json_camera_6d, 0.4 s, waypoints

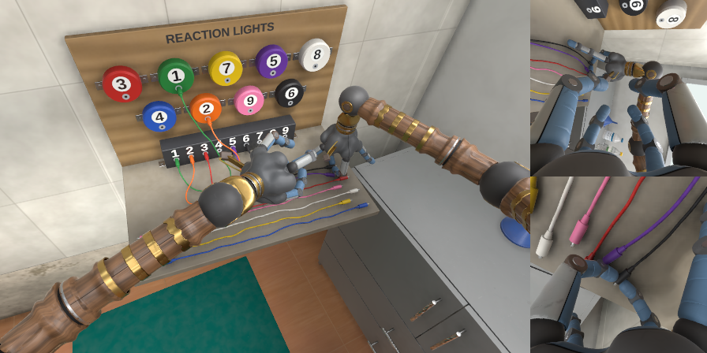R 234 -31 1110, -4 64 77, -19 -76 62, 11, tips 0 -14 163, 146 0 158, 0 16 163, -140 0 163. L 75 -43 802, 55 -33 76, -39 -91 -12, 54, tips 0 38 179, 37 0 179, 0 -37 179, -37 0 179. Base. Camera 821, 4 -64 -77
{"right": {"position": [0.234, -0.031, 1.110], "rotation": [-0.982, 0.117, -0.150, -0.185, -0.762, 0.621], "gripper": 0.011, "thumb": [0.000, -0.014, 0.163], "index": [0.146, 0.000, 0.158], "middle": [0.000, 0.016, 0.163], "ring": [-0.140, 0.000, 0.163]}, "left": {"position": [0.075, -0.043, 0.802], "rotation": [-0.735, 0.235, 0.636, -0.392, -0.913, -0.116], "gripper": 0.054, "thumb": [0.000, 0.038, 0.179], "index": [0.037, 0.000, 0.179], "middle": [0.000, -0.037, 0.179], "ring": [-0.037, 0.000, 0.179]}, "base": [0.000, 0.000, 0.000]}

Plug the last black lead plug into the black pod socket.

{"right": {"position": [0.234, -0.029, 1.112], "rotation": [-0.982, 0.116, -0.150, -0.185, -0.762, 0.621], "gripper": 0.000, "thumb": [0.000, -0.008, 0.158], "index": [0.138, 0.000, 0.164], "middle": [0.000, 0.005, 0.156], "ring": [-0.140, 0.001, 0.163]}, "left": {"position": [0.075, -0.043, 0.802], "rotation": [-0.736, 0.237, 0.634, -0.392, -0.913, -0.115], "gripper": 0.055, "thumb": [0.000, 0.038, 0.179], "index": [0.038, 0.000, 0.179], "middle": [0.000, -0.037, 0.179], "ring": [-0.037, 0.000, 0.178]}, "base": [0.000, 0.000, 0.000]}
